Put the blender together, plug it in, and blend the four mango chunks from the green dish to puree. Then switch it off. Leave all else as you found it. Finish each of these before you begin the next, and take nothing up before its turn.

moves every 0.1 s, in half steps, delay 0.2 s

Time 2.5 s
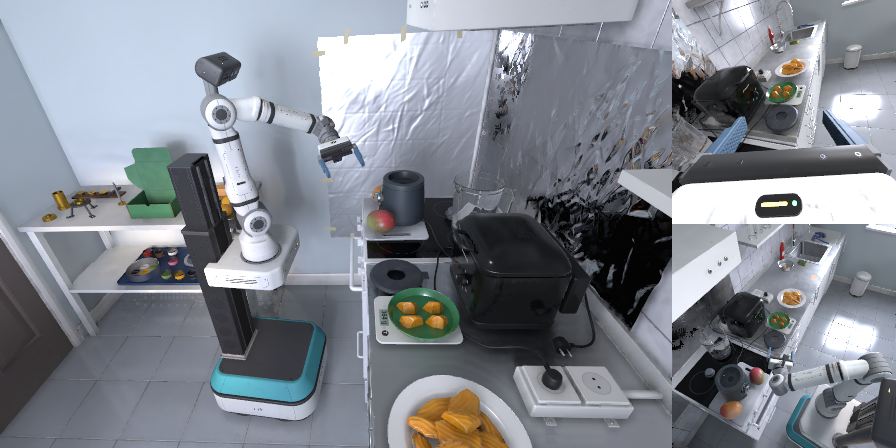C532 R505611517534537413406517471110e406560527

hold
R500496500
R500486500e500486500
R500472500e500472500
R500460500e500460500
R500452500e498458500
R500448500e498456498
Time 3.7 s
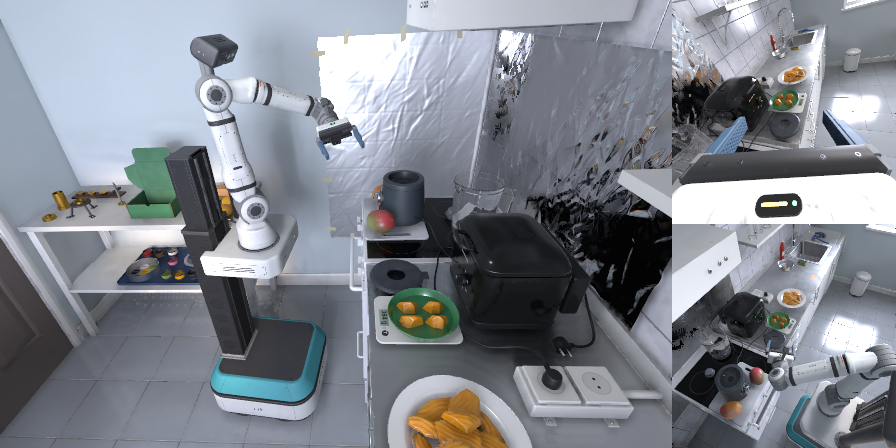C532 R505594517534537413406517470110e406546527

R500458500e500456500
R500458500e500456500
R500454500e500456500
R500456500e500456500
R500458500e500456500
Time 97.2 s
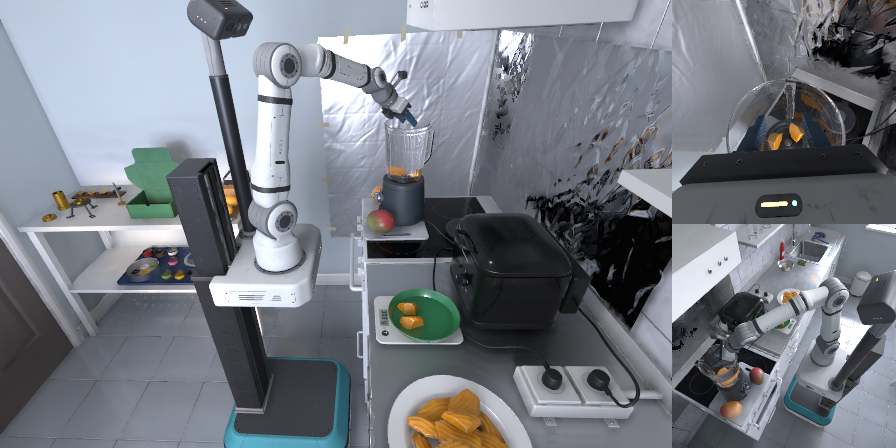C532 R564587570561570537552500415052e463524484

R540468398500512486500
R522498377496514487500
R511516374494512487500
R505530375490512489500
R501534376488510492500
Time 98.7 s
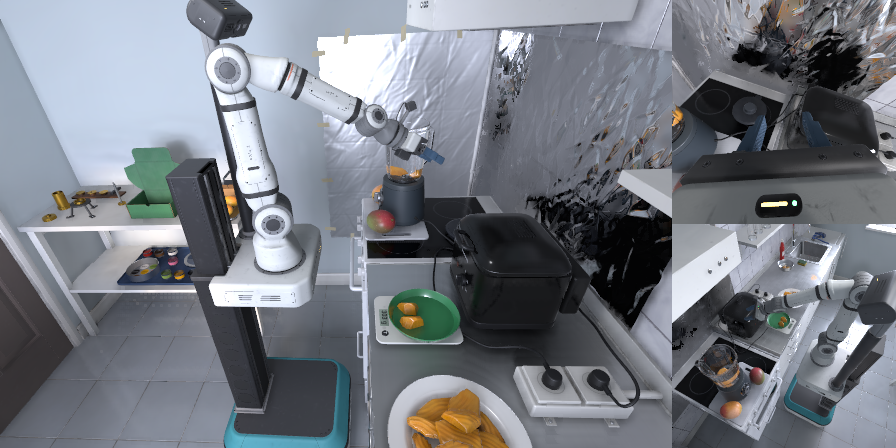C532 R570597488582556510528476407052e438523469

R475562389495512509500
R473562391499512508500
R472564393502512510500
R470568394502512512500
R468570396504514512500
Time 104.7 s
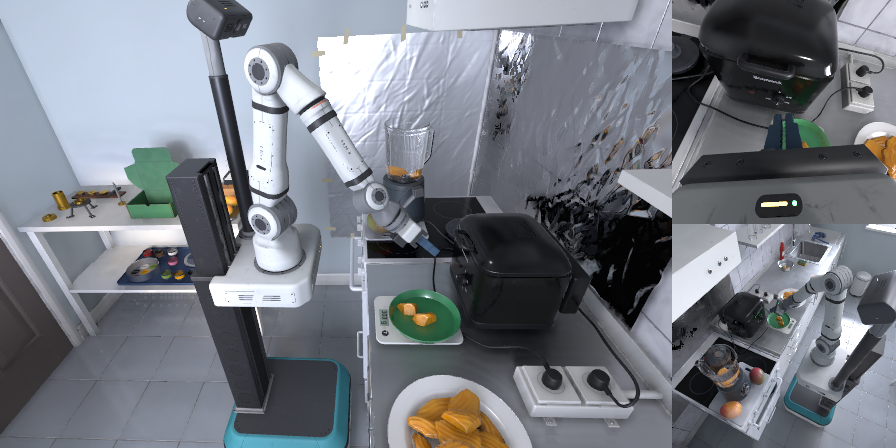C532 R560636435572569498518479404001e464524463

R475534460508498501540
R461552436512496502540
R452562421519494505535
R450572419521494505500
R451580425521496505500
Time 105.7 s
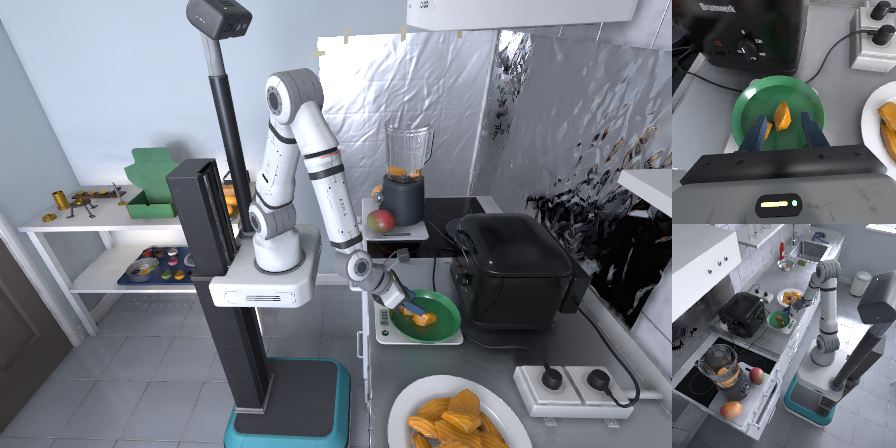C532 R546662413569570517523500403049e480535433

hold
R515506506496496515497
R529512513492490528496
R535514516488488535500
R531514515488488537500
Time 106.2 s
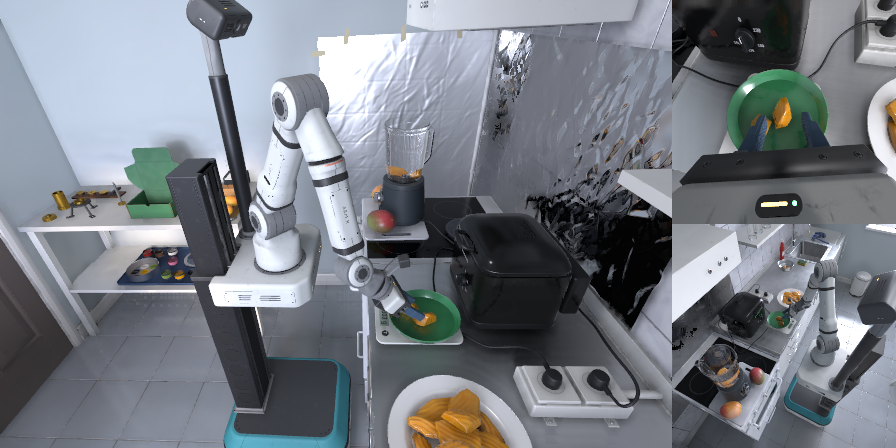C532 R547665413566573517525500403049e483536432

R528522511488488537500
R528530509489490530500
R521532507493494517500
R509530505
R502524502500500502500
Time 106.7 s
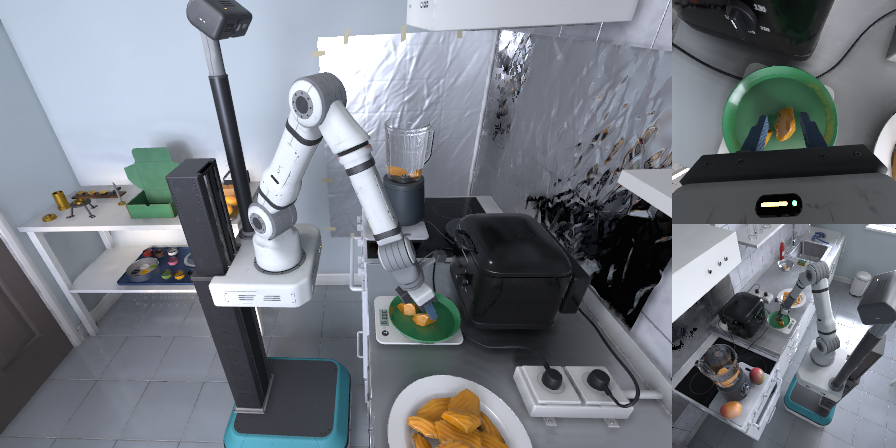C532 R555670417538591514536500407045e492538438

R500518500
R493512497
R483508495500500500497
hold
R495500497500500500496
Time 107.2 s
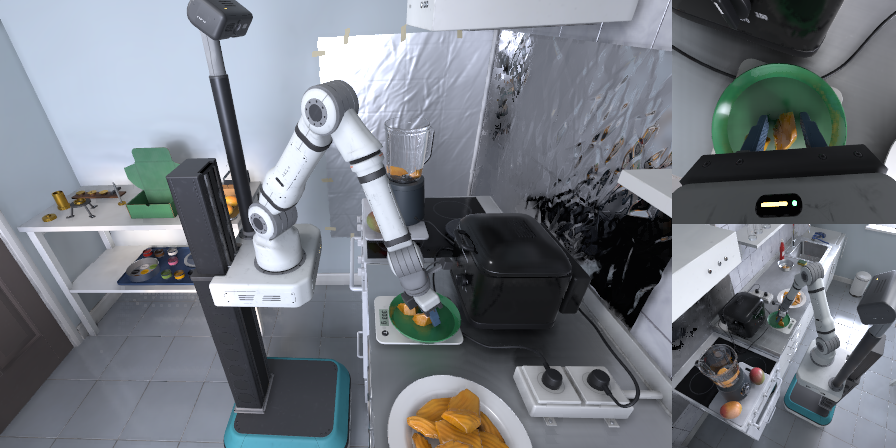C532 R556676417535593514537500407045e496541437

R500500500
R500500500500500500497
hold
R500500500500500500497
hold
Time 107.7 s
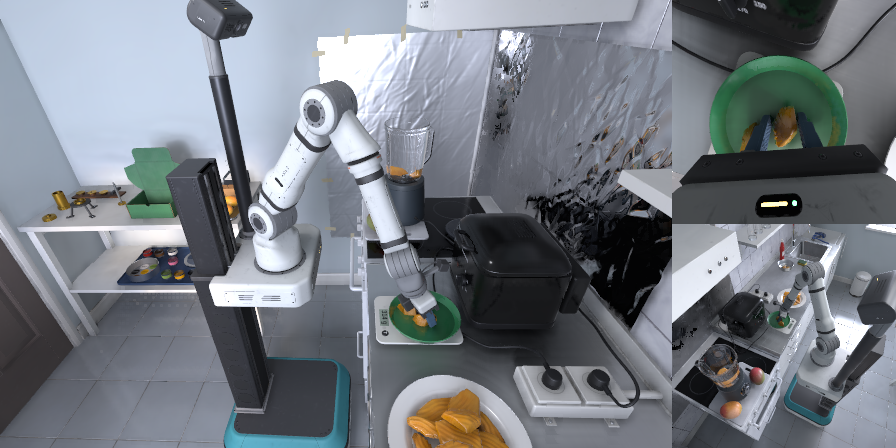C532 R554677417535593514536500407038e496541436

hold
R500500500500500500497
hold
hold
hold
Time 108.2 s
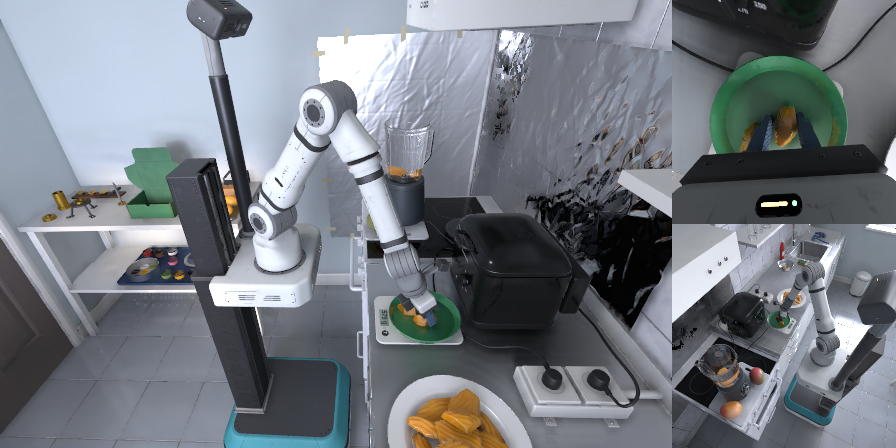C532 R554677417535593514537500407034e496541436

hold
hold
R500466500
R501430504
R501400516500498498500
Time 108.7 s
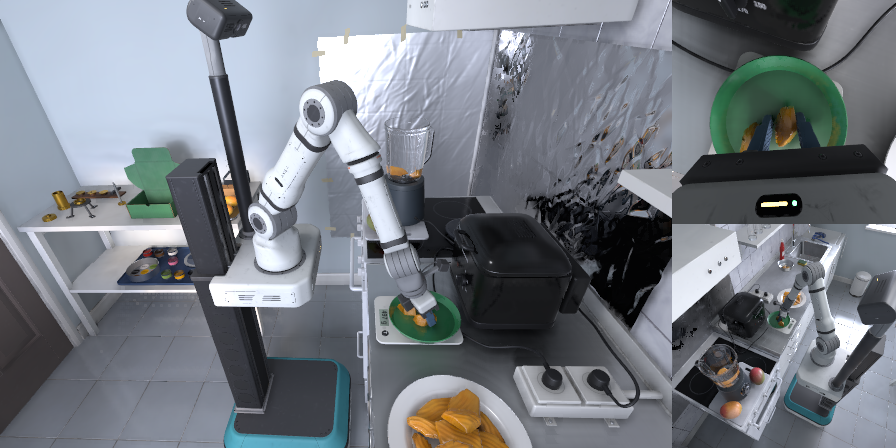C532 R554677417535593514537500407034e496541436

R502390534501494496500
R503390554503492495500
R504398570505492495500
R504406584505490495500
R505412590505490495500
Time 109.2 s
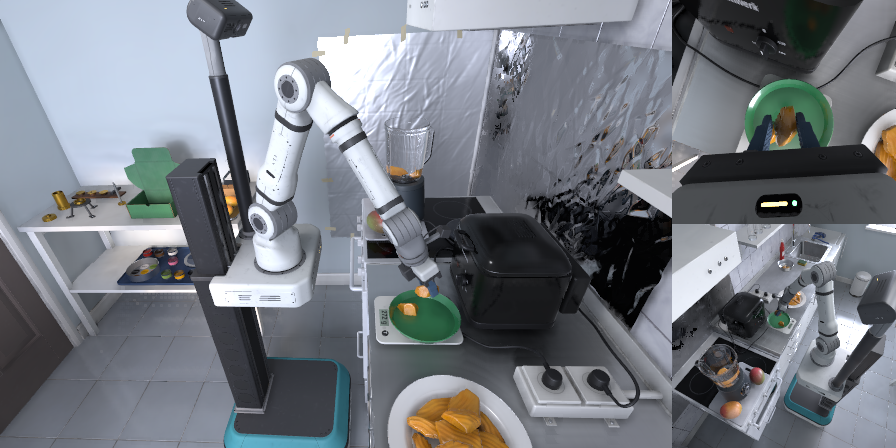C532 R555653423536592515539500408033e480530449

R506416594505488495500
R508418598507488493500
R509420602507488493500
R507424604507486493500
R506426607507486493500
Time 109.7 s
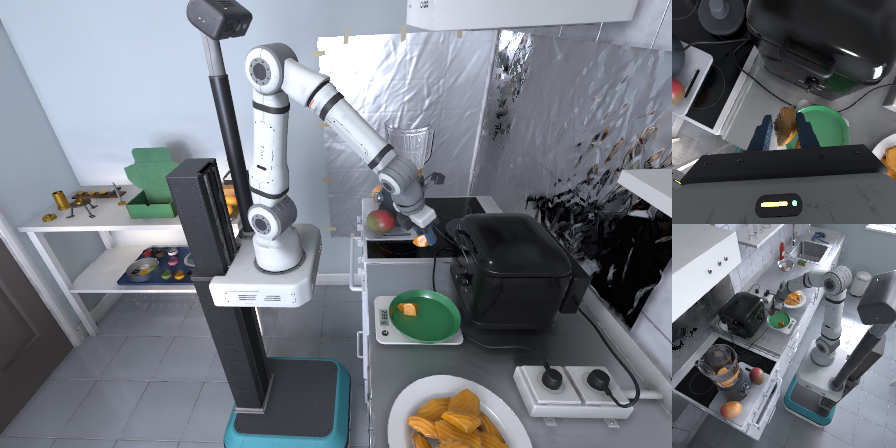C532 R556630446539589523548501412033e463524464

R508428606507486493500
R508430608507486493500
R508432608509486492500
R506434610509484492500
R509434612509484490500
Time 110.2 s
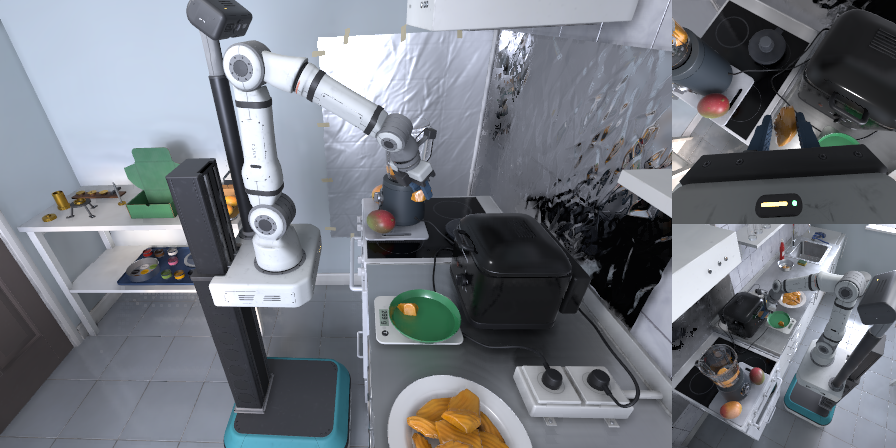C532 R558611474541586531558502418033e449522470

R509438614509486492500
R507438614507486493500
R507442616507484493500
R507444616509484492500
R510446618509486492500
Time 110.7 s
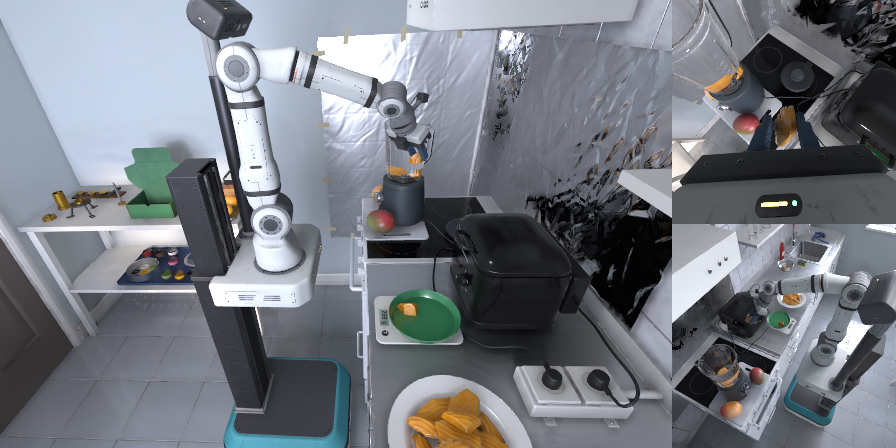C532 R559594503542581541568503427033e445523470

R510448618507488493500
R508452620507488493500
R508456622507488493500
R509462624507488493500
R509472626505488495500
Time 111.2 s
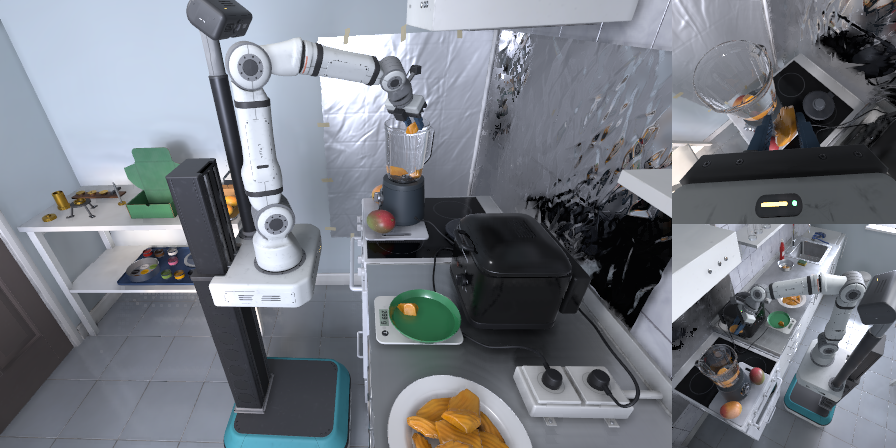C532 R561581533541576550576501435033e450522471

R511488626505490495500
R510510620505492495500
R507550590505494495500
R505584554504494497500
R506590523
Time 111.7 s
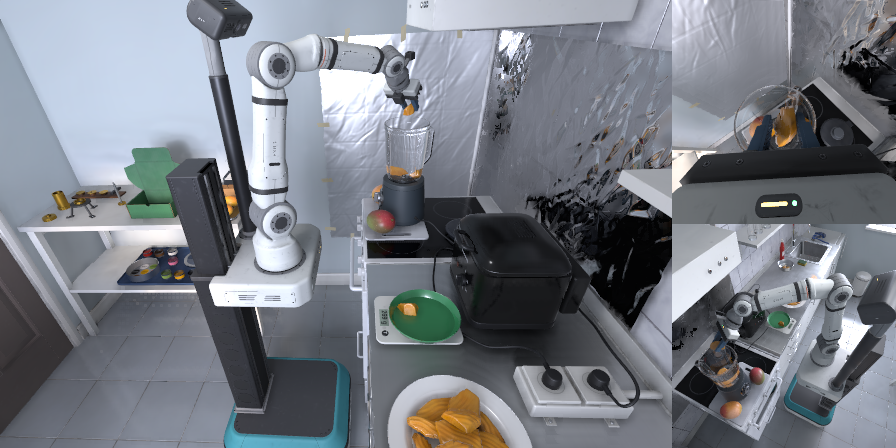C532 R563576565540572556582500442033e462524479

R503572508502498500516
R500540500
hold
hold
hold
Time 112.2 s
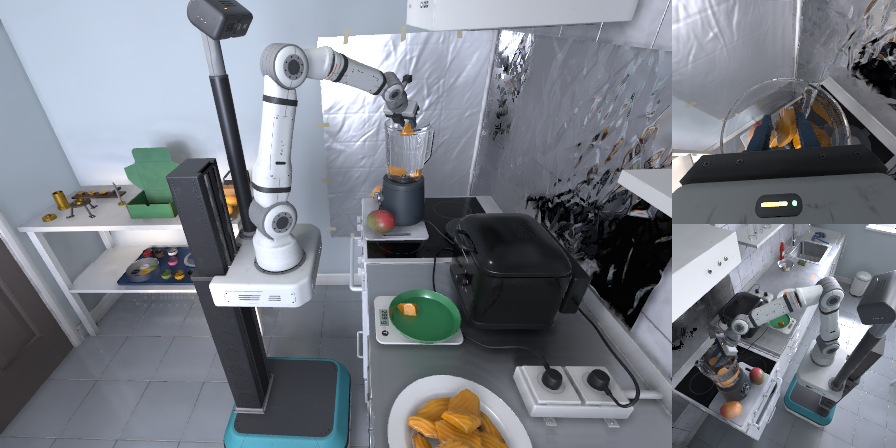C532 R563593572539571559583500445040e468525484

hold
hold
hold
R500468500
R500434498500502500500
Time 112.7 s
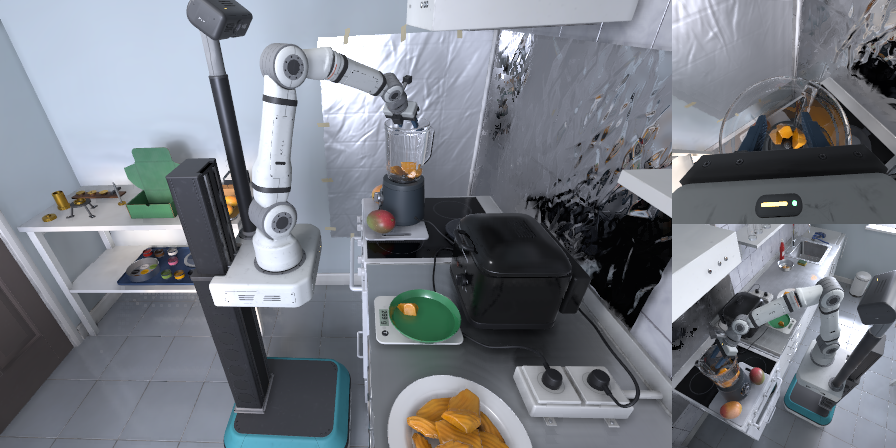C532 R563594572539571559583500445049e468525484

R496412478498504500500
R492412453498508502500
R488442419499512504500
R486480393497514507500
R484510381497516507500
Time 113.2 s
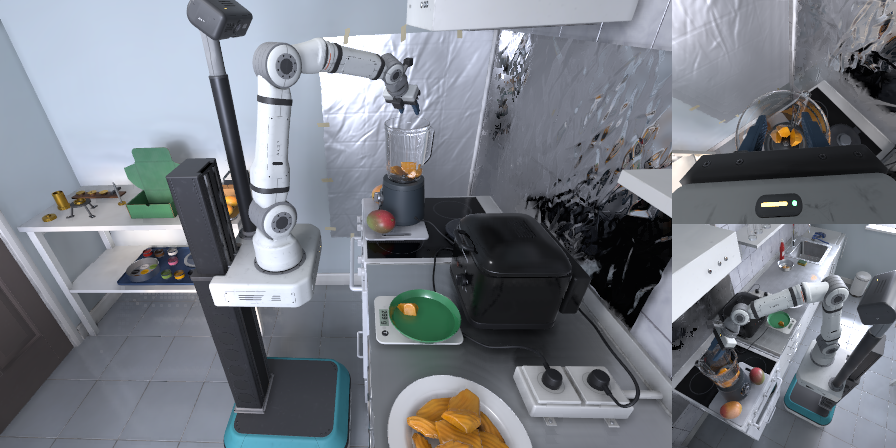C532 R563578568540571557582500442049e463524480

R486524379497518507500
R484536379495520507500
R484542381495522509500
R486546383495522509500
R486548383493524509500
